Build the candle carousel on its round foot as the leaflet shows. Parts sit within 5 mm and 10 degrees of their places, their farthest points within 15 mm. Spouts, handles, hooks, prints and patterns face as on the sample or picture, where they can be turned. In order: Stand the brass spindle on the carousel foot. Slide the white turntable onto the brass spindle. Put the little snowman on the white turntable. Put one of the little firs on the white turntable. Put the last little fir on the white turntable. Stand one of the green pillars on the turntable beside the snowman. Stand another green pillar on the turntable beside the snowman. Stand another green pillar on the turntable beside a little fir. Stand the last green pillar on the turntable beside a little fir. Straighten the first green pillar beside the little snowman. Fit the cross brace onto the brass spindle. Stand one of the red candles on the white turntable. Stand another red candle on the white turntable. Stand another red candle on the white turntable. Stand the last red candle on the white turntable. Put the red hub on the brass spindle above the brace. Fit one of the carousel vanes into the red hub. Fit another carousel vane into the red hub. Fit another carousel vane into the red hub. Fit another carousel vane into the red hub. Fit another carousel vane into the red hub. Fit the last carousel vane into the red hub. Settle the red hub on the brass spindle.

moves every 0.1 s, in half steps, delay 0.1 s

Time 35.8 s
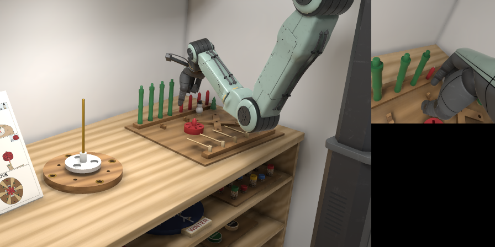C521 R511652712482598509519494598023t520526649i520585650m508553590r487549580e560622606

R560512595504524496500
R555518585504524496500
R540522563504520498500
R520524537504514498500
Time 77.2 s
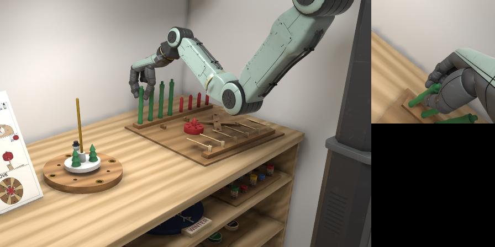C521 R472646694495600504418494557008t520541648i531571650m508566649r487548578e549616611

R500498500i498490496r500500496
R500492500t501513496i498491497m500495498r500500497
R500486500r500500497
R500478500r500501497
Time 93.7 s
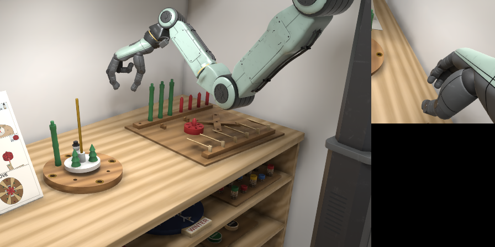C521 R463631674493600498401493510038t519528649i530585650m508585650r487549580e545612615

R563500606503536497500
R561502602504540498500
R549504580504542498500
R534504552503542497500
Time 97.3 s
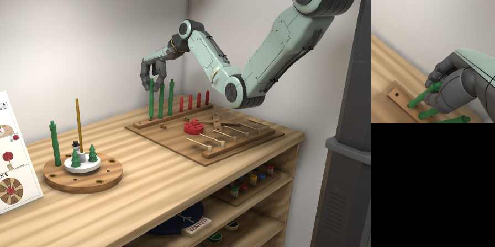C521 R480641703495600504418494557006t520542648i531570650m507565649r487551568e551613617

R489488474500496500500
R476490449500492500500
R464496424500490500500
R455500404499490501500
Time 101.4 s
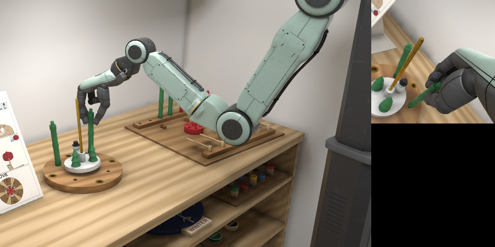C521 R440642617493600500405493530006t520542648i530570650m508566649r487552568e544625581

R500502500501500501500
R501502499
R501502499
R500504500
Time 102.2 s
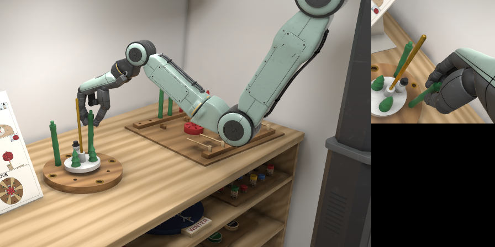C521 R440644617492600501405492530006t520542648i530570650m508566649r487552568e545626580

hold
R500506500
hold
Rt501521493i498484494m500494498
R503512500t501522492i497483493m500493497
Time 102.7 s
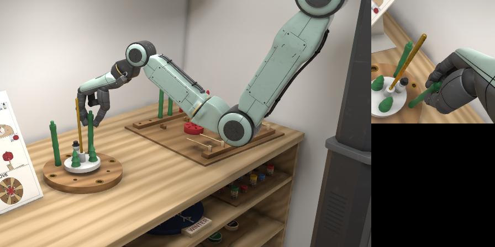C521 R440644617492600501405492530006t520542648i531570650m508566649r487552568e545626580

R503520500t501523492
R501524499
R500528500
R500530500
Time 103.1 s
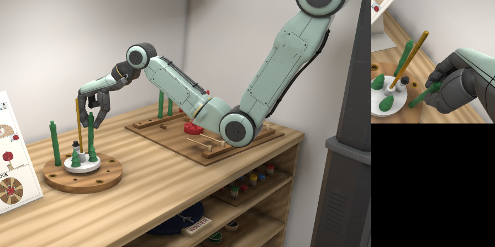C521 R440646618491600501405491530006t520542648i530570650m508565649r487552568e546626580

R501530499
R500526497
Rt503524490i498487495m499489494
R500522497
hold
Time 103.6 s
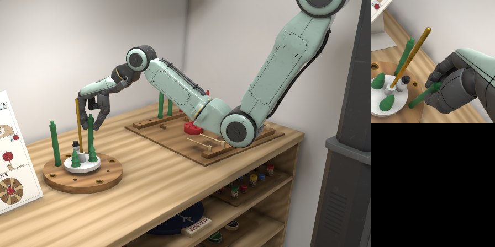C521 R440647617491600501405491530006t520543647i530570650m507565648r487552568e546626579

hold
hold
R500510500t501516495i498487496m500495498
R500500500t500505499i499495499m500499500
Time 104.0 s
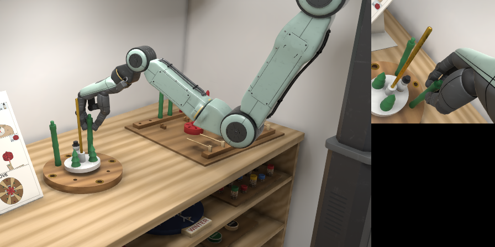C521 R440647617491600501405491530003t520545646i531572650m507563647r487552568e546626579

Rt500499500i499499499m500501500
R499498499t500499500i499500500m500502500
R500488500t500499500
R502476504t500499500i500500499m500503501
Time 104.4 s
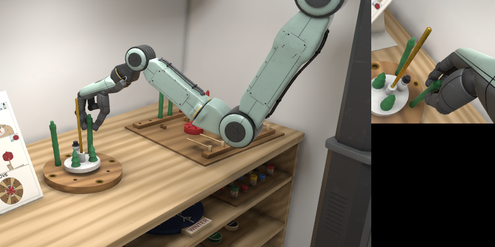C521 R440647617492600501405493530007t520543647i531575651m507564648r487552568e546626580

R507470522500508500500t500497500i500501499m500504500
R516474545500514500500t500492500i500505499m500510501r500499503
R535480575500514500500t500486501i499510499m501515501r500498507
R550482600501512499500i499509500m501514501r500497508
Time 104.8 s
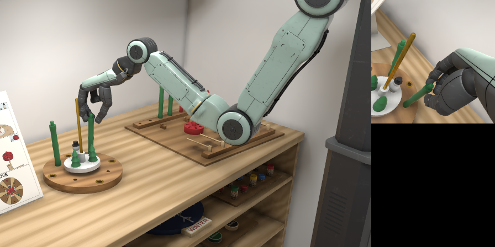C521 R442641624492600501407492536019t520537647i531578650m507572649r487551570e545625583

R556484611501510499500t499494501m501509501r500499506
R559486613501510499500i500501501r500499505
R562490613501508499500
R560488612501508499500m500501500
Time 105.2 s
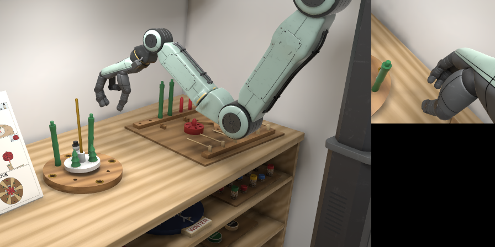C521 R455638649493600502410493544037t519528648i530585650m508584650r487548578e547623593

R560488612501508499500r500500501
R560488612501506499500
R560488612501506499500
R560488612501508499500
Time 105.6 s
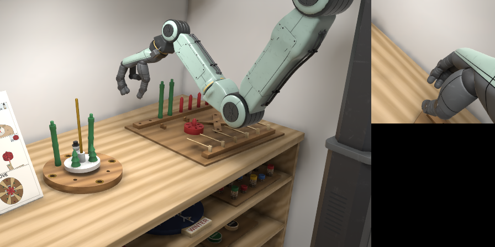C521 R469635674494600503413493548037t519528648i530585650m508585650r487548580e549619605

R562490610500508500500
R560490609500506500500
R557490604503508500500
R549490591503508500500
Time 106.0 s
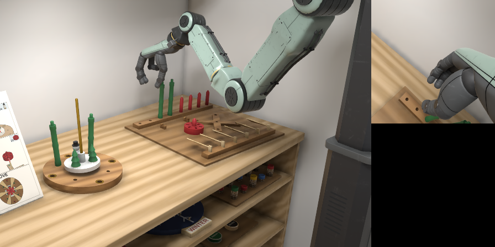C521 R482633699494600503415494552037t519528648i530585650m508585650r487548580e552612619

R536498565501508499500
R520506537501506499500
R508508515
R501502501501502499500
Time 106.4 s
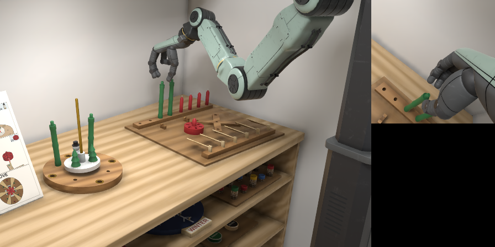C521 R489633712495600503418494557037t519528648i530585650m508585650r487548580e554609624

hold
hold
R500512500t500501500i500497500m500499500
R499526501t500505500i500494500m500495500
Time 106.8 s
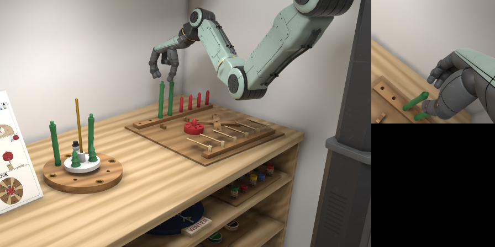C521 R489633712495600504418494557037t519528648i530585650m508585650r487548580e554609624

R497538500i500494500
R497542500t500504500i500494499m500495500
R500540500t500504500i500494499m500495500
R500532500i500495500m500495500
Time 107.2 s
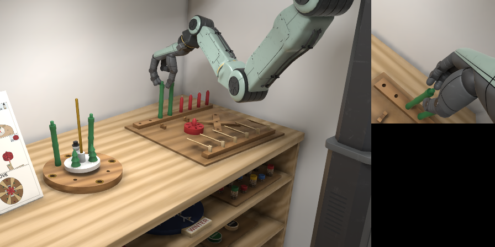C521 R489642712496600503418494557026t519533648i530577650m508579650r487548580e554611622

R500522500t500504500i500496500m500495500
R500512500t500504500i500496500m500495500
R500506500t500504500i500495500m500495500
Rt500504500i500496500m500495500
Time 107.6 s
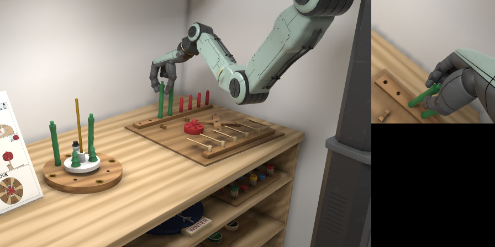C521 R489646712495600504418494557015t519538649i531571650m508572650r487548580e555611621

Rt500504500i500495500m500495500
Rt500501500i500499500m500499500
Rt501509497i499496498m500497498r500500498
Rt502518494i498493497m500493496r500500496
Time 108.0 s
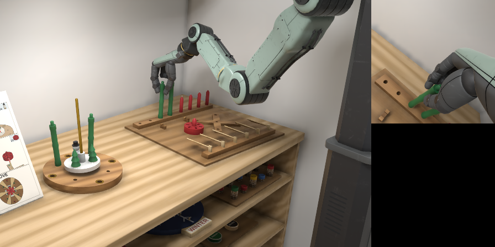C521 R489646712495600504418494557011t519538649i531569650m508569650r487548580e555611621

Rt502523492i498490496m499490495
R500498500t502521493i498489496r500500496
R501492499t502521493i498488496r500500497
R500486500m500491496r500500497
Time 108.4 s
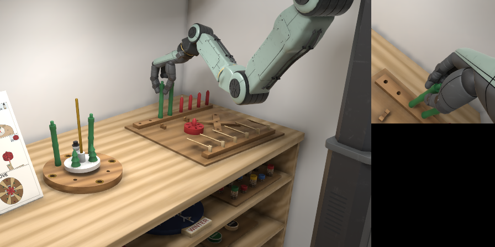C521 R489646712495600504418494557007t520542648i531569650m507568649r487548575e555611621

R500480500r500501497
R500476500
R500484500r500501497
hold
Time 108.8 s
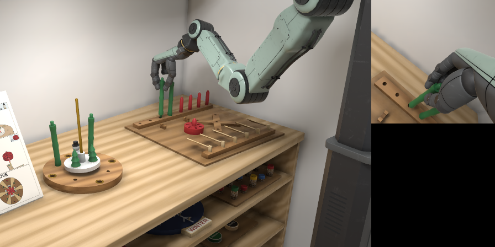C521 R489642712495600504418494557007t520542648i531568650m508568649r487549571e554611622

Rr500501497
R500500500
R500498497
R498492487500494500500r499502499
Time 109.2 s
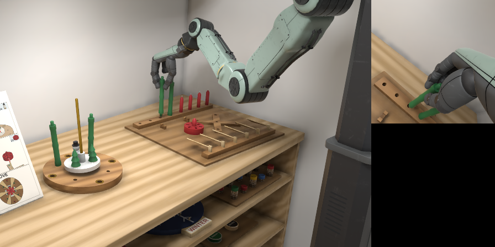C521 R489641712495600504418494557007t520542648i531568650m508568649r487550568e554611622

R492486471500490500500
R482486437500486500500
R474488403500482500500
R469488385499482499500
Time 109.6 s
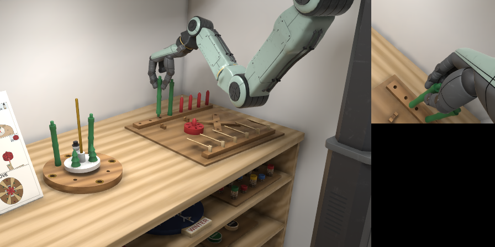C521 R485639699495600504413494548007t520542648i531568650m508568649r486552567e554615616

R466490377497484500500
R466490374497486500500
R466490374497486500500
R466490374497486500500
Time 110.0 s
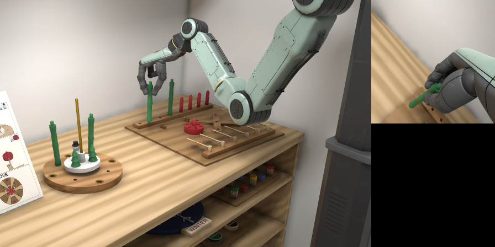C521 R478636671494600503408494538007t520542648i531568650m508568649r486552567e555623601

R464492373497486500500
R463492374497486500500
R462492376497488500500
R462492376497488500500
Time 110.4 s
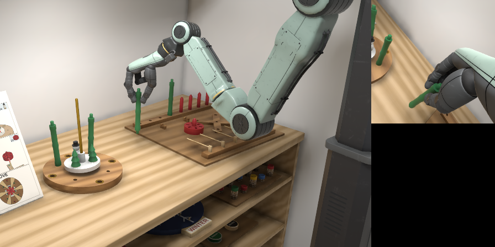C521 R470634643494600502404494529007t520542648i531568650m508568649r486552567e555627589

R462492376497486500500
R459492376497484500500
R458496377497484500500
R453498379499484501500
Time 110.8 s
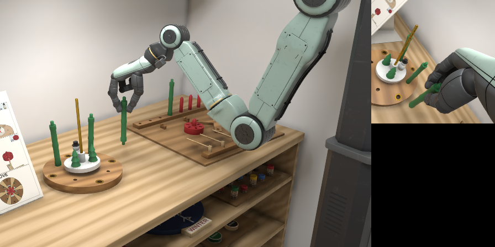C521 R461633615494600501402494518007t520542648i531568650m508568649r486552567e554629580

R451500382499484501500
R445504385497482500500
R436510393497478500500
R424522414497474503500
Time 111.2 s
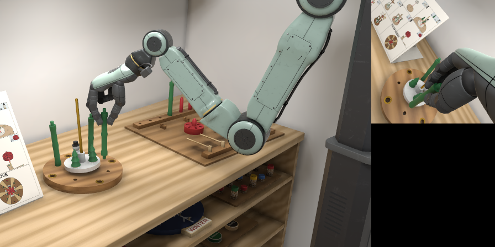C521 R449634589494600499400494504007t520542648i531568650m508568649r486552567e549628573

R421534439497472503500i497487495
R439536466499478501500
R461530486499486501500
R483516498
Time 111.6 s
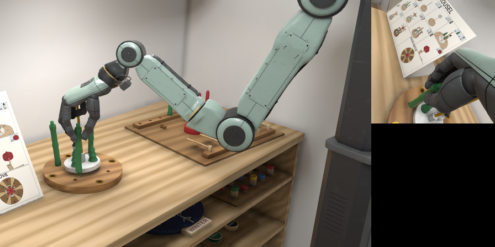C521 R435641580495600498401494487007t520542648i531568650m508568649r486552567e542625572

hold
R500500503
hold
hold
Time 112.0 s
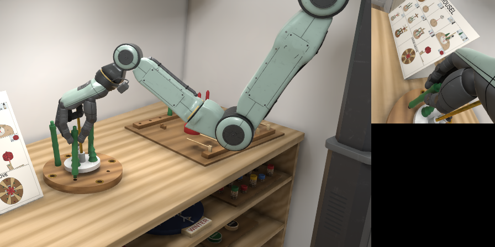C521 R435642580494600497401494487007t520542648i531568650m508568649r486552567e542625573

hold
R500504500
R499506501
R499506501
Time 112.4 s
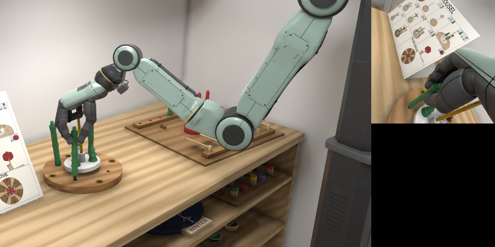C521 R434643580494600497401494487007t520542648i531568650m508568649r486552567e542626573

R500506500
R500506500
R500506500
R501508501
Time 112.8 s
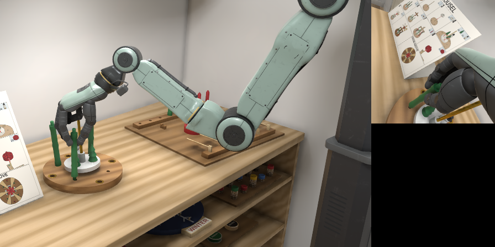C521 R434643580493600497401493487007t520542648i531568650m508568649r486552567e542626572

R503512500
hold
R500512500
Rm500492497
hold
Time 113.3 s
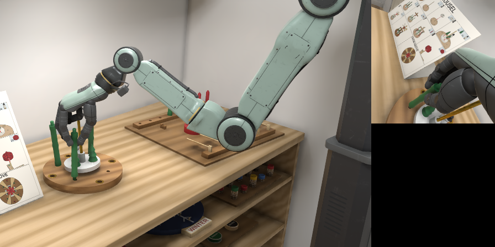C521 R434643580493600497401493487007t520542648i531568650m508568649r486552567e543626572

R500510500
R500500500
R500492497
R499492499
R500494500
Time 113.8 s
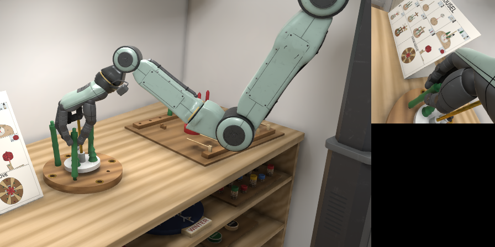C521 R434643580494600497401493487007t520541648i531568650m508568650r486552567e542626573

hold
hold
R501500501501500501500
hold
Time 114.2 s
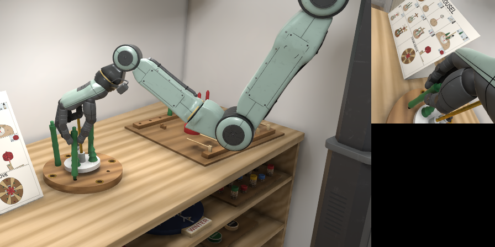C521 R434642580494600498401493487007t520541648i531568650m508568650r486552567e542626572

R503500500503500500500
hold
hold
R500502500
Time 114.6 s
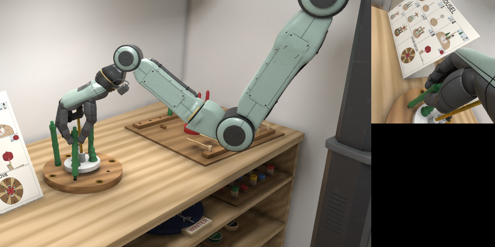C521 R435642580493600499401493487007t520541648i531568650m508568650r486552567e542626572

hold
hold
R500502500
R500504500
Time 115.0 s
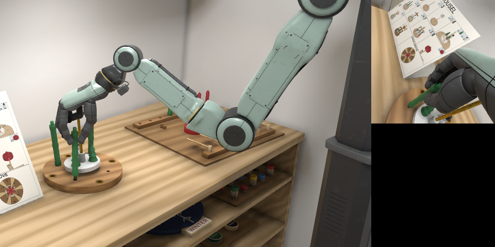C521 R435643580493600499401493487007t520541648i531568650m508568650r486552567e542626572

R500504500
R500504500
R500504500
R500506500
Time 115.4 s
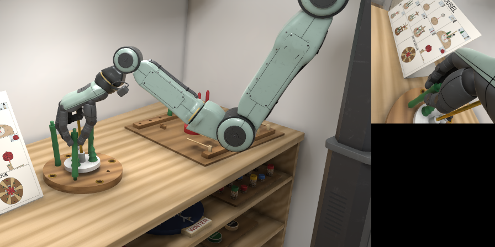C521 R434644580493600499401493487007t520541648i531568650m508568650r486552567e543626572

R500508500
R500510500
hold
hold
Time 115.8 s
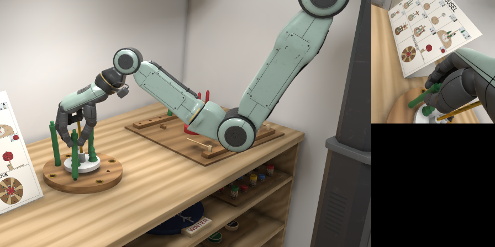C521 R434644580493600499401493487007t520542648i531568650m508568650r486552567e543626572

R500514500t503523491i497486494m499491495
R500520500t503525491i497485494m499490495
R500524500
R501530501i497484494
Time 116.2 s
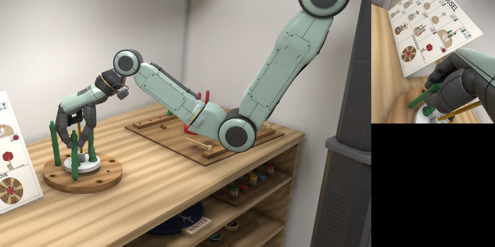C521 R434646580493600499401492487007t519542648i531568650m508568649r486552567e544626572

R501530501
R500528500
R501526499t503525490i497487495m499489495
R503524500
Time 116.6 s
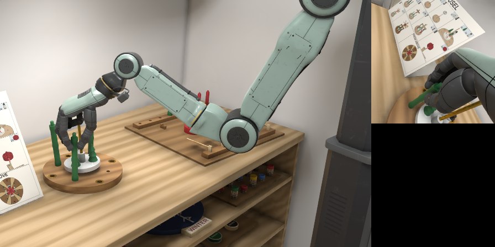C521 R434647580492600499401492487006t519542648i531568650m508568649r486552567e544627572

R503524500
hold
hold
R500512500t502513496i499493497m500494497
R500502500t500499500i500499500m500499500
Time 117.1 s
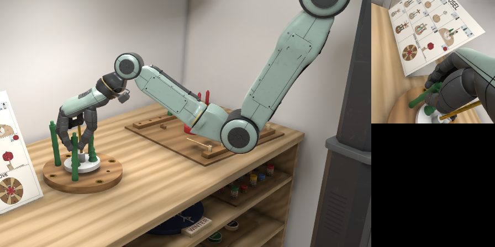C521 R435647580492600499401492487006t519543647i531569650m507568649r486552567e545627572

R500500500i499500500m500501500
R500500500i499500500
R501490499t500500499i500501500m500501500
R503474500499502501500m500501500
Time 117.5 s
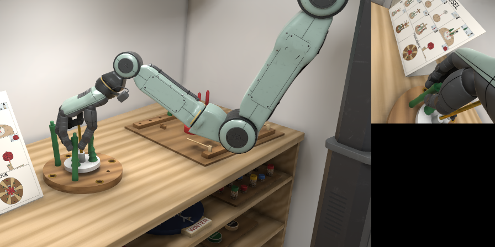C521 R435647580493600499401493487010t519540648i531571651m507569649r486552567e544627572

R504452501499508510500t500496500i500505499m500505500r500500501
R514436505498516517500t500490501i500511499m500511500r500498505
R540428515498526514500t500487501i500513499m500513500r501497508
R564432531499534510500t500491501i500509500m501510500r501497508
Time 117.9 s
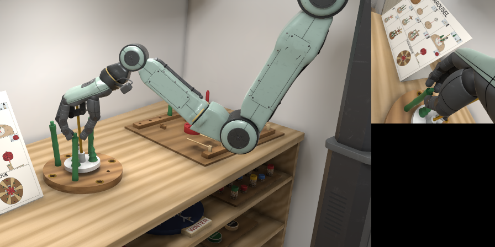C521 R437635581485599499401485496025t519533648i531579650m507578649r486551570e548628571

R572448558500536506500t500496500r500499506
R572464584500536500500r500499504
R565478600500532497500r500500503
R557490609500528497500
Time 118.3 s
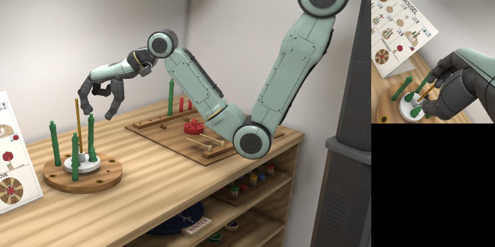C521 R452624595481598503404481523038t519527648i531585650m508585649r486548578e555630572

R553496614501524496500
R549498615501522496500
R545502617501522496500
R544506618501520496500
